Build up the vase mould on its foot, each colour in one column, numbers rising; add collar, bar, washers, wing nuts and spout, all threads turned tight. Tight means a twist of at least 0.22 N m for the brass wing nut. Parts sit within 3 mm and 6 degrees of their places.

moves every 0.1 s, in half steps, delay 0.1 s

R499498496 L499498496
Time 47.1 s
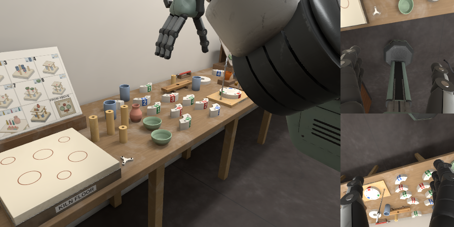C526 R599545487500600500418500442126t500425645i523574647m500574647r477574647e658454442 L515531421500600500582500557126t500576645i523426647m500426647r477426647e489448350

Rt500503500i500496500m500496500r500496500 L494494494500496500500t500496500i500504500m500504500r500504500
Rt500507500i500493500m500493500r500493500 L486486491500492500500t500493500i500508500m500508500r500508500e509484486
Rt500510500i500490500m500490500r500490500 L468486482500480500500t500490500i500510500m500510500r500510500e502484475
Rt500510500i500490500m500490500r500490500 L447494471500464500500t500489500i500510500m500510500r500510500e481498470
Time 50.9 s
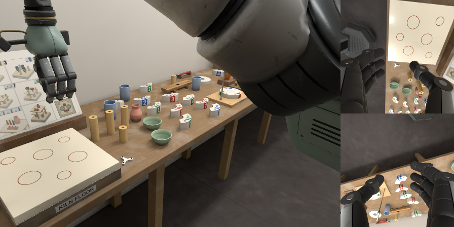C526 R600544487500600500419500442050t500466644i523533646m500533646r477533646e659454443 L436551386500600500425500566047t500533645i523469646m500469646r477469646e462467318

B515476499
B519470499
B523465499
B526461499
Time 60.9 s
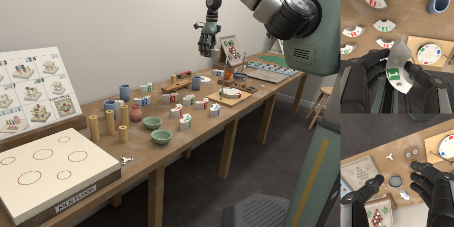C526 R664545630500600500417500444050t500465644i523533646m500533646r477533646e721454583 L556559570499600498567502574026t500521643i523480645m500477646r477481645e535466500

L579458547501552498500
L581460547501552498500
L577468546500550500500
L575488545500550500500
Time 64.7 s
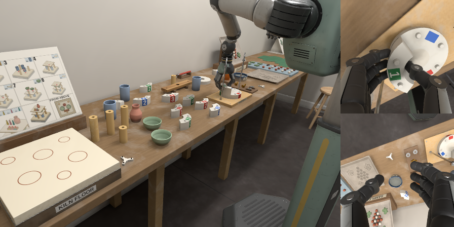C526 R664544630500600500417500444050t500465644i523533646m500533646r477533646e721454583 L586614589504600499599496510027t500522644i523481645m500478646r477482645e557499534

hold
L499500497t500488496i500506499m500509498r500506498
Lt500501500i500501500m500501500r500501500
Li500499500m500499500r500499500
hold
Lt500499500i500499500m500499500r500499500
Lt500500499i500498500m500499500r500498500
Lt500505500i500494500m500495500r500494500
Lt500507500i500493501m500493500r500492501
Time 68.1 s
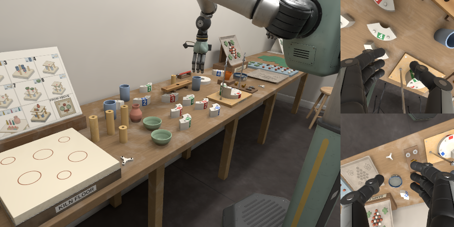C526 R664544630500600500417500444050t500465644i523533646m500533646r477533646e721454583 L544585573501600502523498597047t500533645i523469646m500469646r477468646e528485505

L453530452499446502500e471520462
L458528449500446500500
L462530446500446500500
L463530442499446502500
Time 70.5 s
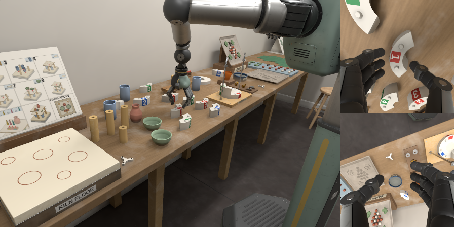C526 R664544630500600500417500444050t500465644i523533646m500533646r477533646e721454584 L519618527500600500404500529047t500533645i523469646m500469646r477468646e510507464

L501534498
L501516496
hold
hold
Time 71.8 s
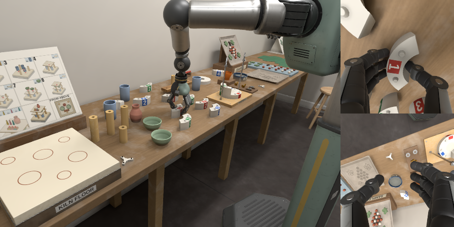C526 R663544630500600500417500444050t500465644i523533646m500533646r477533646e721454584 L519625527500600500404500529029t500522643i523478646m500475646r477478646e510512466

Lt500472487i500516495m500520494r500515496
Lm500521494
hold
Lt500473487i500515495m500520494
hold
Lt500474488i500513496m500518494r500512496
L502500501t500475489
L504500501
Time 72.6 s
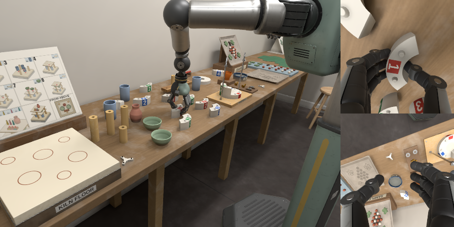C526 R663544630500600500417500444050t500465644i523533646m500533646r477533646e721454584 L519625527500600500404500529026t500520643i523480646m500476646r477480646e510512466

Lt500476489
Li500512496m500517495r500511496
hold
hold
L501484498
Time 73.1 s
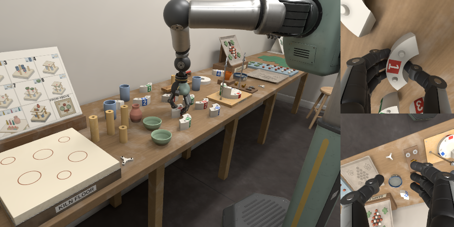C526 R664544630500600500417500444050t500465644i523533646m500533646r477533646e721454584 L519625527500600500404500529026t500520643i523480646m500476646r477480646e510512466

L503464499
L508434503t500477490e501466492
L514410507
L526398511
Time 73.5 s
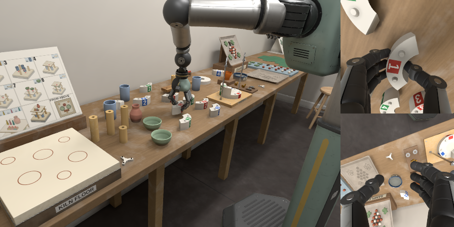C526 R663544630500600500417500444050t500465644i523533646m500533646r477533646e721454583 L520620527500600500404500529026t500520643i523480646m500476646r477480646e510508465

L536400517
L545404522
L552410527e510444531
L560416529e515434541
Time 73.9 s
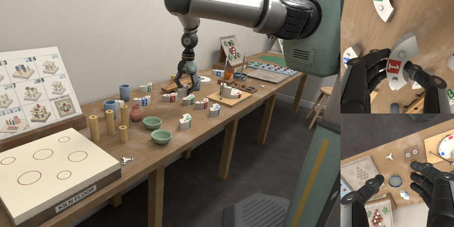C526 R664544630500600500417500444050t500465644i523533646m500533646r477533646e721455583 L527597531500600501404500529026t500520643i523480646m500476646r477480646e511499464

L565420531e521430548
L570430531e525436549
L575432535500502500500e530440553
L577438535e538438556
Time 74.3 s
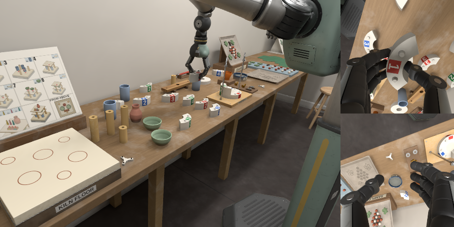C526 R664545630500600500417500444050t500465644i523533646m500533646r477533646e721454583 L541580537499600500404499529026t500520643i523480646m500476646r477480646e515485473

L580438539e541440557
L580442537e538454554
L580444537501502498500e546450550
L580442537e555442549
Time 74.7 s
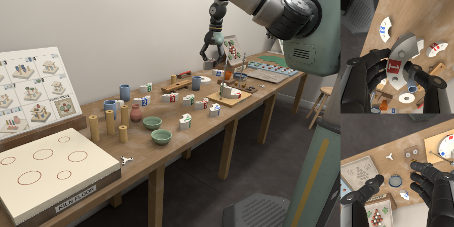C526 R664544630500600500417500444050t500465644i523533646m500533646r477533646e721454583 L558567546499600500405499530026t500520643i523480646m500476646r477480646e523472485

L580440537e556450547
L579442536e554464546
L580444537e554470546
L580446537501502498500e556474545
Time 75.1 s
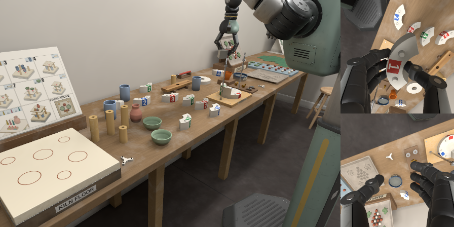C526 R664545630500600500417500444050t500465644i523533646m500533646r477533646e721454583 L576554554500600500405500531026t500520643i523480646m500476646r477480646e536461495

L584448538e562474547
L586458539e567480551
L584474538e567490551
L574504532e556506551
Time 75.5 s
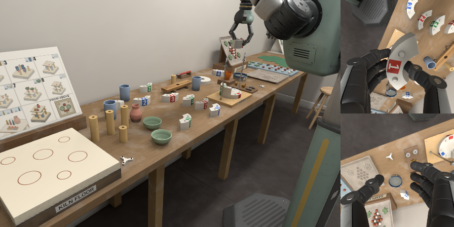C526 R664544630500600500417500444050t500465644i523533646m500533646r477533646e721454583 L594544563500600500405500532026t500520643i523480646m500476646r477480646e549455505

L559530525e542518551
L533540514501502498500e521522537
L511534504
L499520496
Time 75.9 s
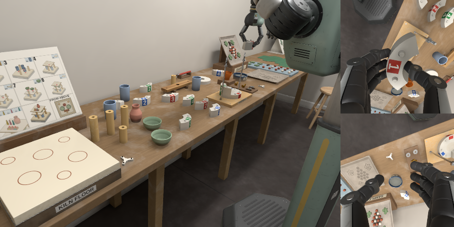C526 R664545630500600499417500444050t500465644i523533646m500533646r477533646e721454583 L607548569500600499405500532026t500520643i523480646m500477646r477480646e558458515

L498504495
hold
hold
Lt500478491m500517494 B500501499
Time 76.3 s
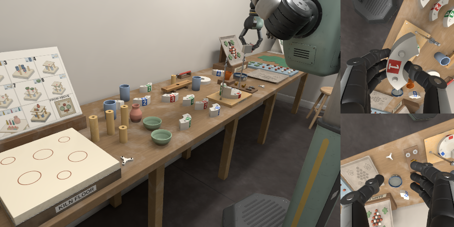C526 R664544630500600500417500444050t500465644i523533646m500533646r477533646e721454583 L607551569501600500405501533026t500520643i523480646m500477646r477480646e558459516

B504506490
B511515473
B518525456
B522532445
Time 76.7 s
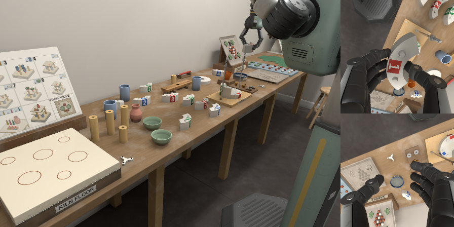C526 R667544629500600500415500448050t500465644i523533646m500533646r477533646e721454581 L608551571500600500407500536026t500521644i523481646m500477646r477480645e556459520

B525535440
B524533442
B520527452
B514519466
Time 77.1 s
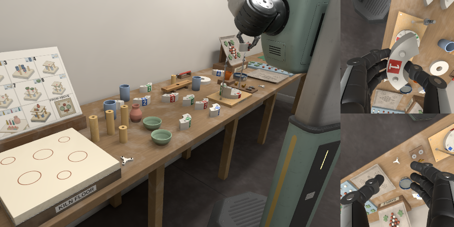C526 R673544627500600500408500461050t500465644i523533646m500533646r477533646e721454569 L606551578501600500413501550026t500521644i523481646m500477646r477480645e547459538

B506508483
Li500511497r500510497
hold
hold
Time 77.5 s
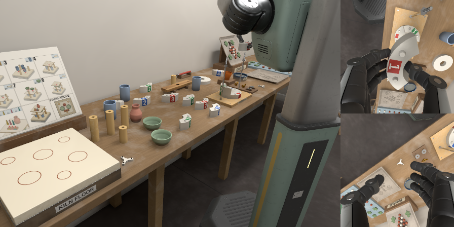C526 R678545625500600499405500469050t500465644i523533646m500533646r477533646e721454565 L608551583501600499418501557026t500521644i523481646m500477646r477480645e546459545

Li500511496
hold
hold
hold
